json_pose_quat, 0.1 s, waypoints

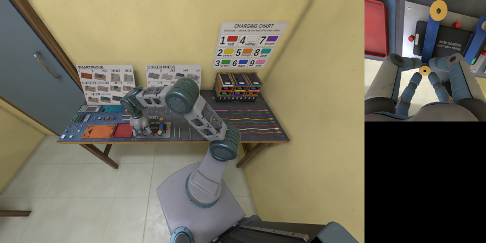R 497 154 65, 0 0 -100, -87 -50 0, 26, tips 0 -23 157, 24 0 157, 0 22 157, -23 0 157. Base. Head -27 52. Camera 7 130 716, 55 -28 -79, -45 -89 0
{"arm": {"position": [0.497, 0.154, 0.065], "rotation": [0.001, 0.865, -0.501, -0.002], "gripper": 0.026, "thumb": [0.000, -0.023, 0.157], "index": [0.024, 0.000, 0.157], "middle": [0.000, 0.022, 0.157], "ring": [-0.023, 0.000, 0.157]}, "base": [0.000, 0.000, 0.000], "head": [-0.463, 0.907]}

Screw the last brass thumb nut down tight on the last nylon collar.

{"arm": {"rotation": [0.001, 0.782, -0.623, -0.002], "gripper": 0.020, "thumb": [0.000, -0.019, 0.157], "index": [0.020, 0.000, 0.157], "middle": [0.000, 0.018, 0.157], "ring": [-0.019, 0.000, 0.157]}, "base": [0.000, 0.000, 0.001], "head": [-0.459, 0.905]}
